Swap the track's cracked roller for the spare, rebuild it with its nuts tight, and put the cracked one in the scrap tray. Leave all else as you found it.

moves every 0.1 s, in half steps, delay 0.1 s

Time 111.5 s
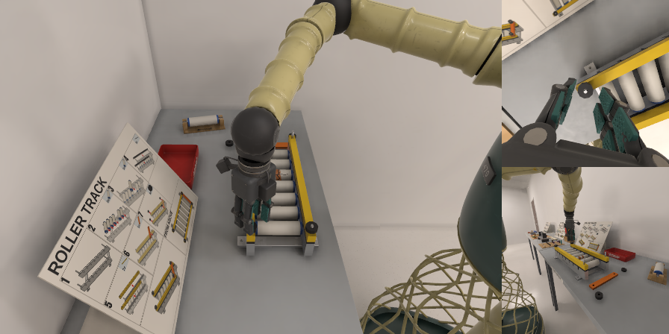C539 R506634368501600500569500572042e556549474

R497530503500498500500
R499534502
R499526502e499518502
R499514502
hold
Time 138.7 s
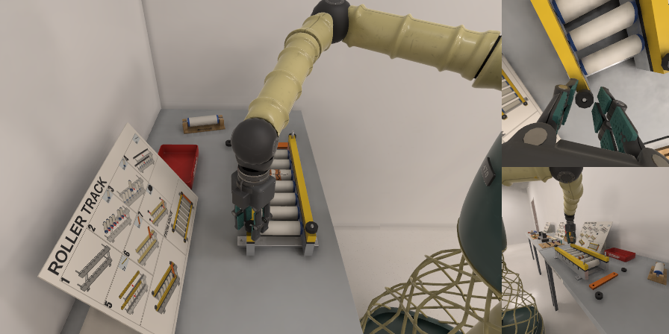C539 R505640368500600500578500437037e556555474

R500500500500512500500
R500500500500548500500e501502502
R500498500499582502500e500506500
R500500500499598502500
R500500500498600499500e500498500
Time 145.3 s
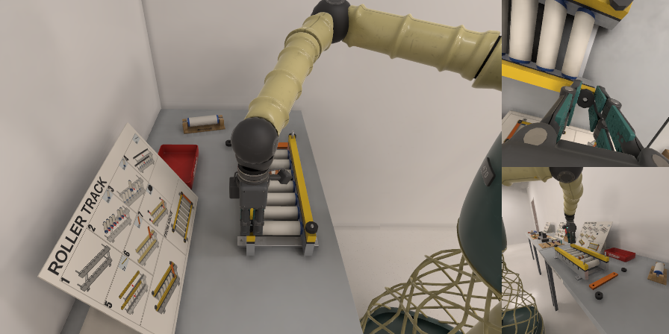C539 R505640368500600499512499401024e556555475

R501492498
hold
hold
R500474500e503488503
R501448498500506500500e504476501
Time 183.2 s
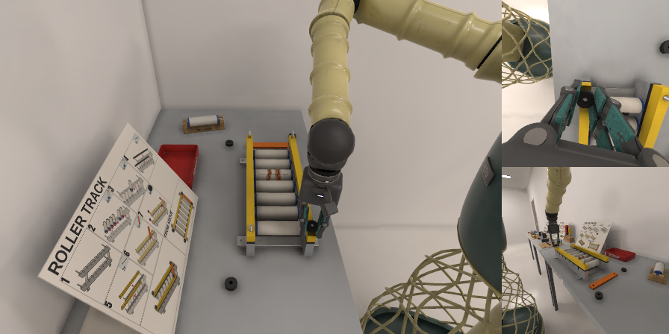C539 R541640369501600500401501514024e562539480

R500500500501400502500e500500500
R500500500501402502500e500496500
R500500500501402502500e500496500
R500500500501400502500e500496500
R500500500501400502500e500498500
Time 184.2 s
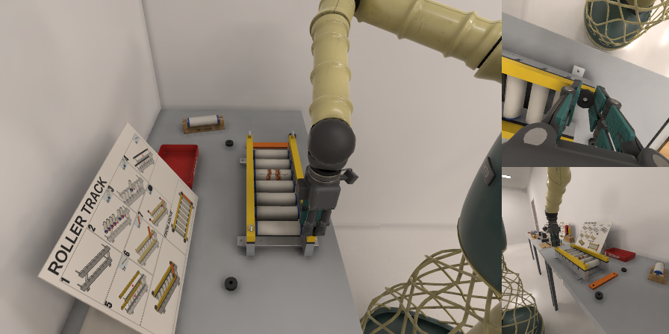C539 R541640369500600500517500402024e562539480

R501500498502402501500e499502502
R500500500502408501500
R500494500500442500500
R501490498500480500500
R500490500
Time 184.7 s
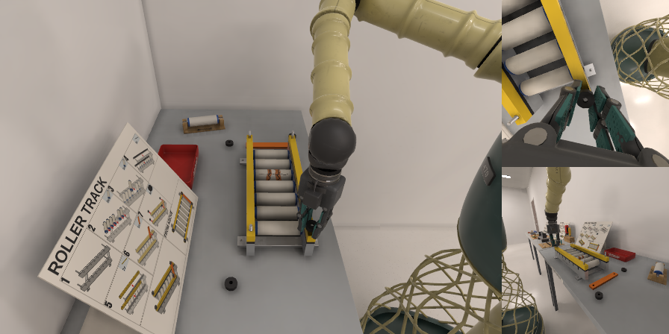C539 R541640369500600499583500444024e563538480

R500496500
hold
hold
R501474498e505492504
R499452498500504500500e510478503
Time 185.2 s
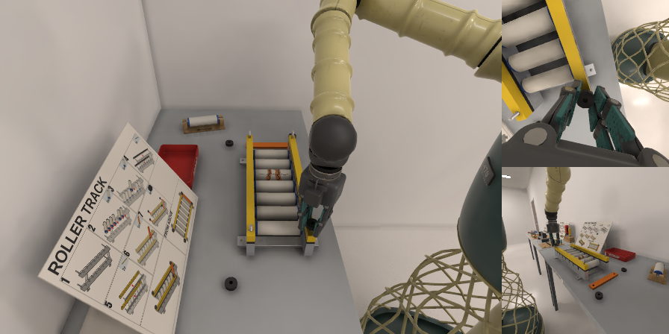C539 R541638369500600500584500445024e563537480

R496448493500524500500e507470498
R492458483500550500500e499472489
R484474468498570499500e487478473
R480490455498580499500e473486455
R476502452500584500500e467492449
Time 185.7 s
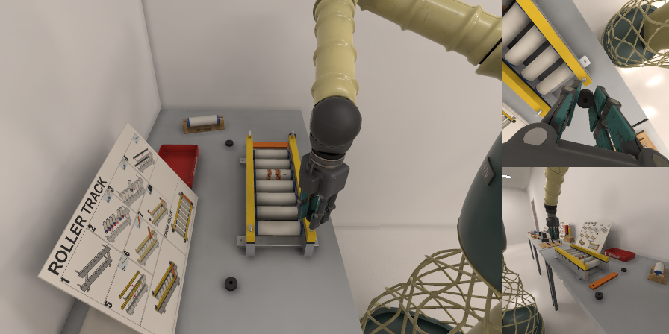C539 R538627364500600499554500416024e563530477

R478510454500584500500e469496450
R479520457498586499500e470500452
R481526457498586501500e471506454
R484532462499586502500e473510457
R486540469500584500500e475512457
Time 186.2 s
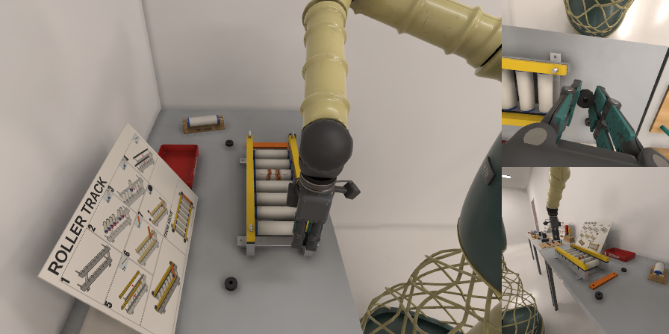C539 R533631353500600500485500401024e554529464

R489546474498584499500e477514462
R490548478498586501500e480522469
R494550486499586502500e482522474
R494550490499584502500e485526481
R498550493500584500500e486528484
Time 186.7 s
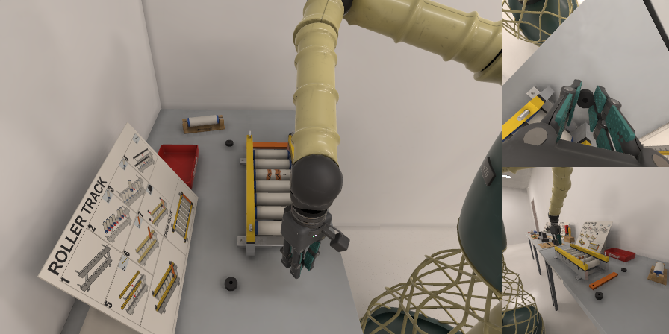C539 R530645346500600501413500450024e548534454

R497550495498582499500e488528484
R499550496498564499500e489528487
R501548498500542500500e490530491
R500542500499520502500e492530492
R502536501
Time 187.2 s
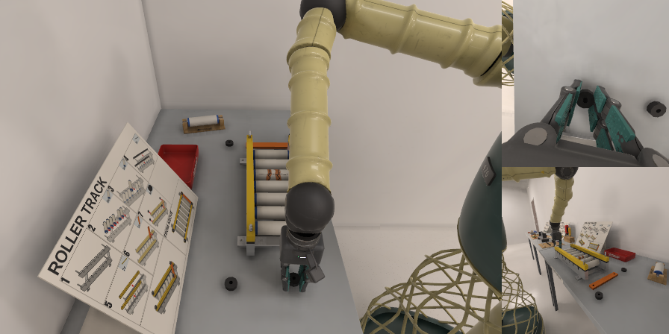C539 R530658345500600501400500504024e545542450

R502522501500500500500
R500506500
hold
hold
R500502500500500500518
hold
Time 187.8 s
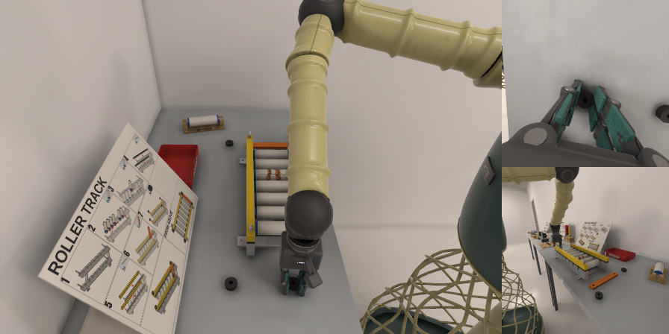C539 R530662345500600500400500506024e544545449

hold
hold
hold
hold
R500474500500500500492
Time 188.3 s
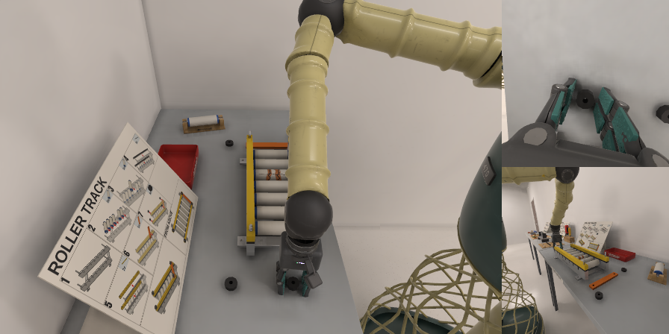C539 R530663345500600500400500506042e544545449

R499446502e511468513
R503422513498498501500e523456536
R506414529494498500500e535450553
R506416552492498500500e548450574
R510428569494496500500e557462591
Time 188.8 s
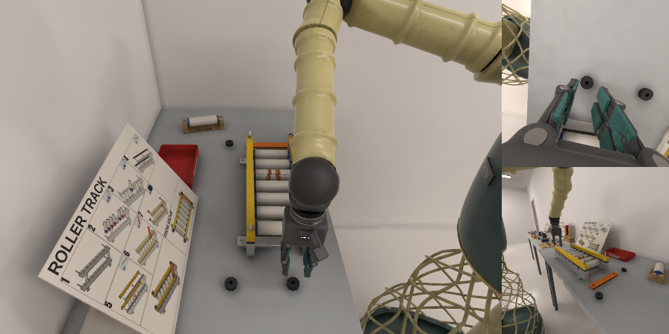C539 R530648348499600498400500506034e549536456

R512442582494496500500e566474598
R514454591494498498500e573482602
R516466596492498498500e579490601
R515474600492498500500e585494597
R515482602494498500500e588502593
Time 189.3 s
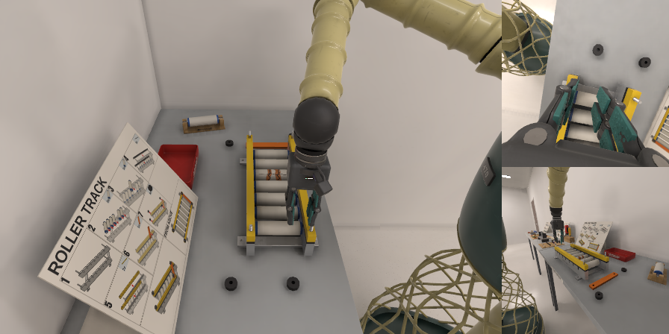C539 R534632374499600490400500503034e567529483

R515488600494496498500e589514590
R515490602494496498500e594516585
R515494602494498500500e600516580
R517498602494498500500e600520572
R515502600494498498500e598524565
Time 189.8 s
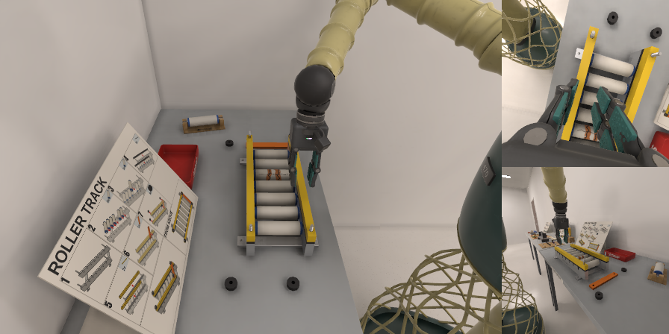C539 R537629402499599483400499500034e593532507

R512516591494498498500e587530554
R509530577496498499500e568534540
R507540548498498499500
R503542518
R500526500
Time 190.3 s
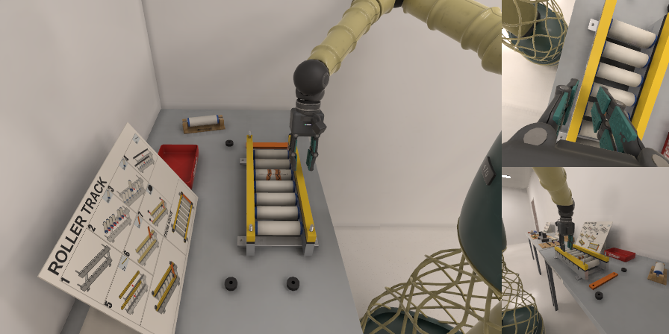C539 R540636421500598478400500498034e614540521

R499508498
hold
hold
R499522498
R497544495
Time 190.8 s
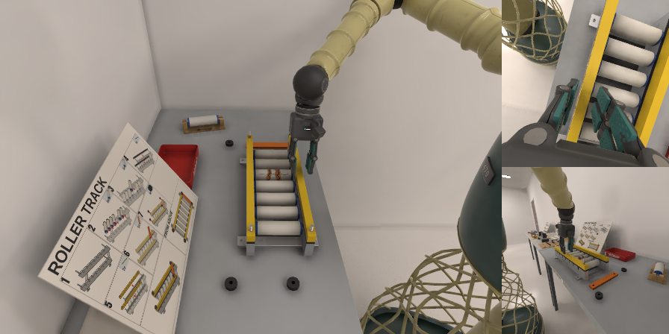C539 R540638421500598479400500498034e613541521

R497544497e486524498
R498532499e495522503
R502518501
hold
hold
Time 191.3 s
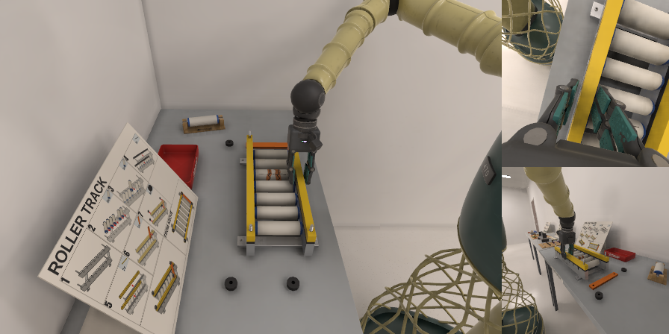C539 R540647421500598479400500498034e610546520

R501498498500500500466
hold
hold
hold
hold
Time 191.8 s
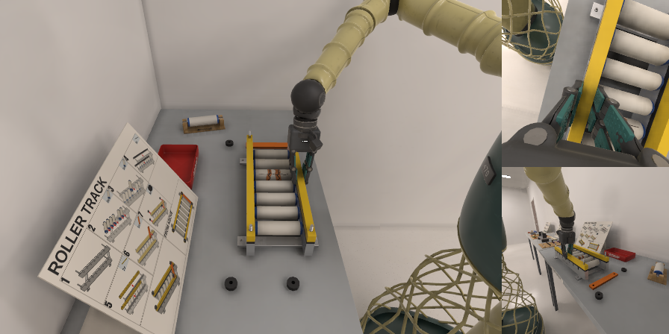C539 R540647421500598479400500498020e610546520

hold
R498484499
R498468499
R501450498
R501440498e516476502
R501440498e516478502
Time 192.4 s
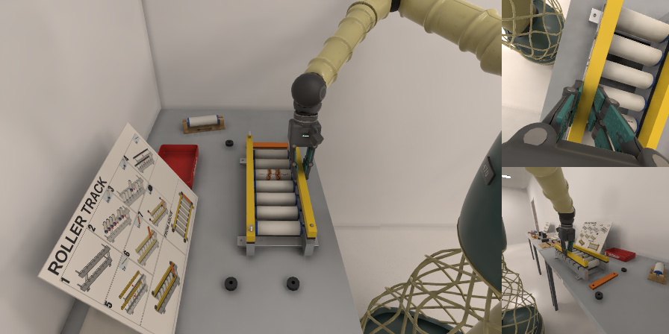C539 R540643421500598479400500498020e611543520

R501448498e512482501
R499470498e506486500
R500490500
hold
R500498500
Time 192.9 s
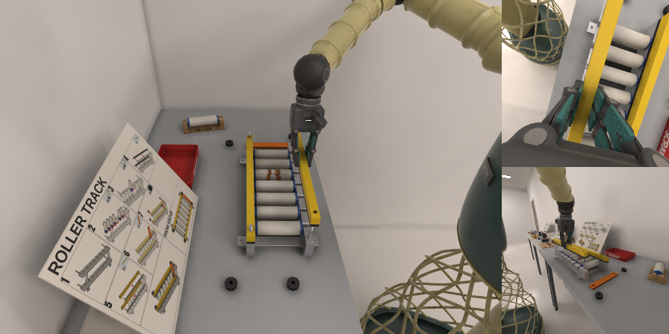C539 R540631421500598479400500498020e614538521

R504498499
R519490499
R538488498
R554516501
R558554502e527532516
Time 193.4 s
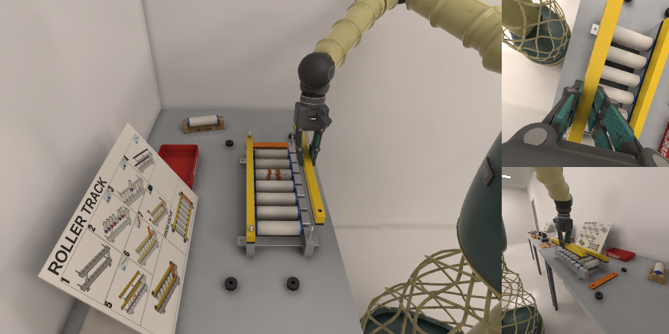C539 R544630421500598479400500498020e617538522

R544582500e511546513
R525594501e493548504
R513590499e484544499
R506580500e484538499
R504560499e486530498
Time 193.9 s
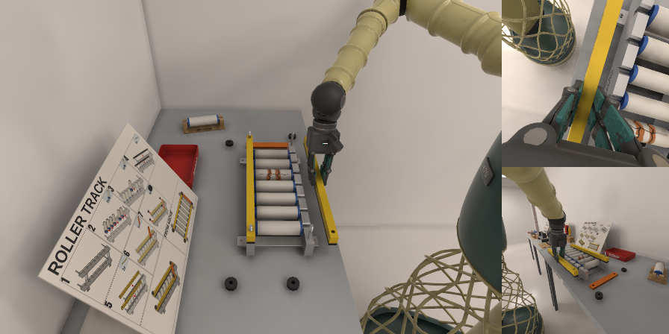C539 R554651421501598479400500498020e618548524

R502542501
R500520500
hold
hold
R499500498
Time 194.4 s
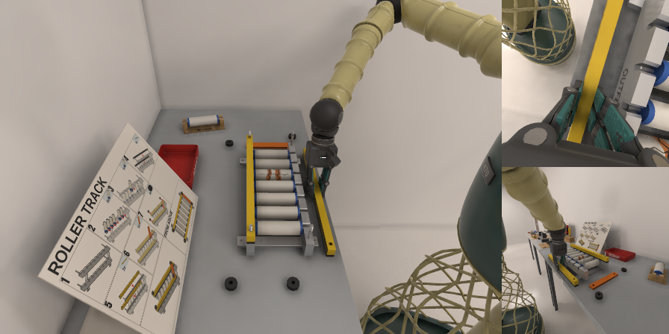C539 R554661422500598478400500498020e616553524

R499502498500500500514
hold
hold
hold
hold
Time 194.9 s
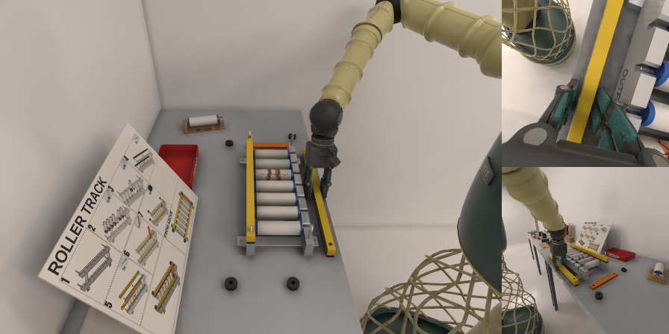C539 R554661421500598478400500498034e616553523

hold
R500474500
R498444499e517472505
R488422499e516464502
R471416498e505460497
R444426499e481462486
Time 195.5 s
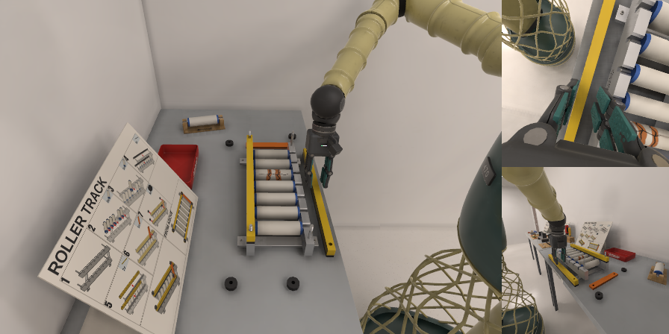C539 R552649421500598478400500498034e618548524

R420442498e458470478
R407460499e449478475
R401472499e440490470
R397484498e435496467
R397490498e435498465
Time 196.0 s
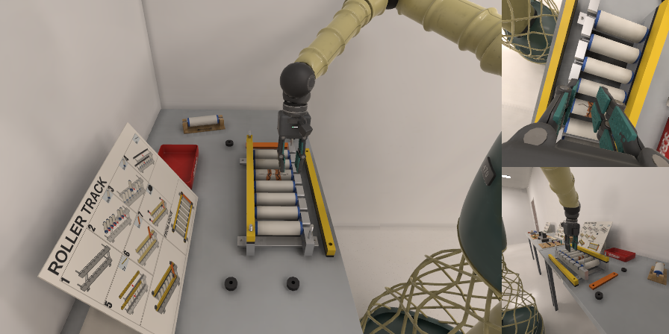C539 R529636421501598478400501498034e608541518

R401496497e439502466
R409500497e443508467
R430512499e454510472
R452518499e468512481
R477512500
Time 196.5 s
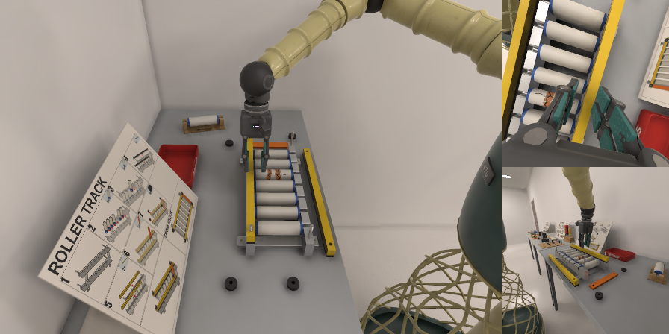C539 R507636420501598478400501498034e592542509

hold
hold
hold
hold
R498524499
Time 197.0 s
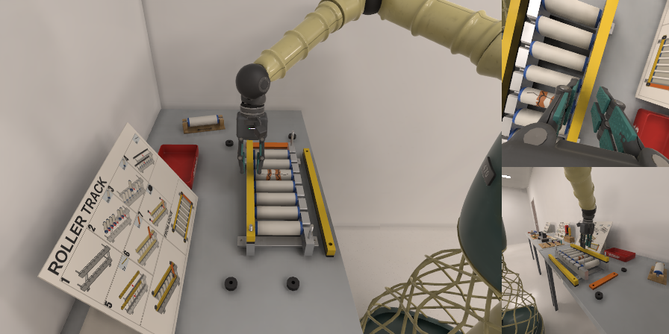C539 R504638420500598478400500498034e590543508

R499544498
R498548499e490526497
R498534501e496522501
R502518501
hold
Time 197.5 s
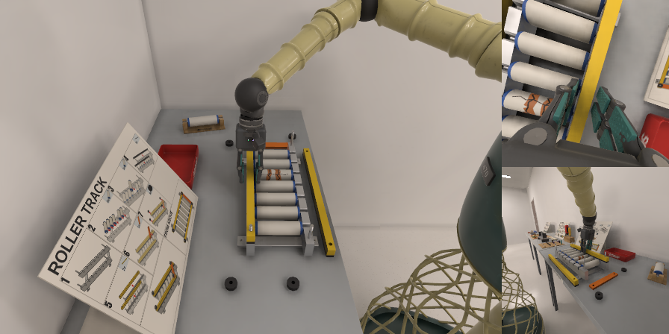C539 R504647420501598478400500498034e588548507

R501500496
R499500498500500500466
hold
hold
hold
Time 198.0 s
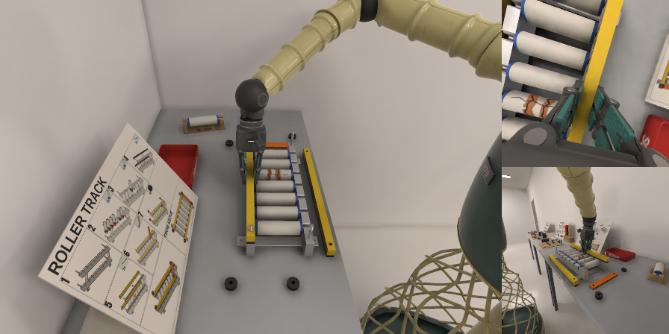C539 R504648420500598478400500498020e588548507

hold
hold
R501482498
R501466498
R500448500
R500440500e512476503
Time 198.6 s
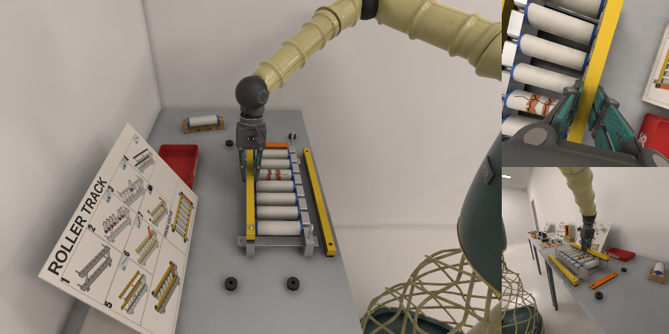C539 R504644420500598478400500498020e588546507

R500438500e512478503
R501450498e510480503
R499470498
R501490498
R500498500
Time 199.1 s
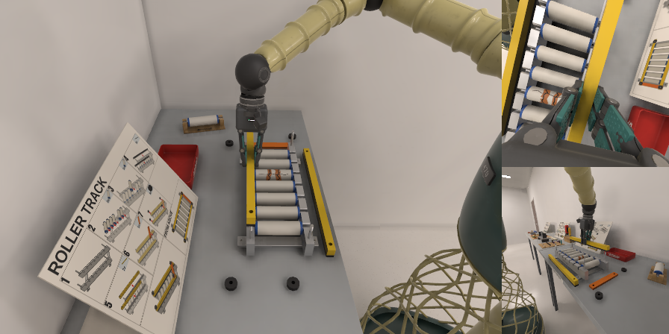C539 R504631420500598479400500498020e591540508

hold
R498496499
R482490497
R463490498
R448518500
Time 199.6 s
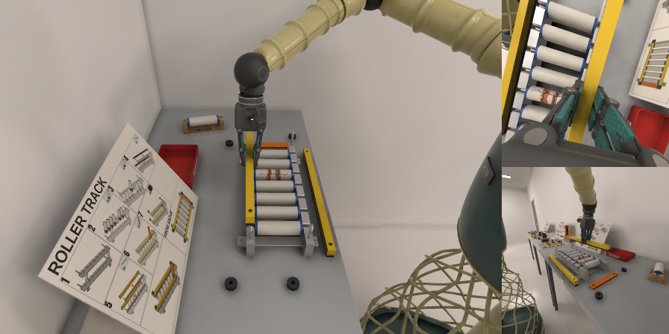C539 R502631420500598478400500498020e590540507

R446556499e457540475
R458584501e464552481
R477594502e473550486
R490590499e482544491
R497582497e484544491
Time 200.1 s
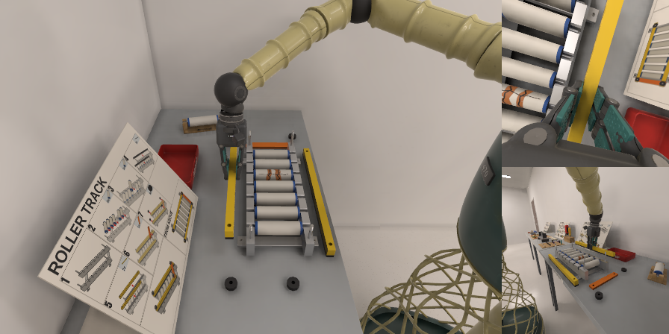C539 R490646420501598478400501498020e580549501

R498562499e491532495
R502544501e493522496
R502520501e498514499
hold
hold
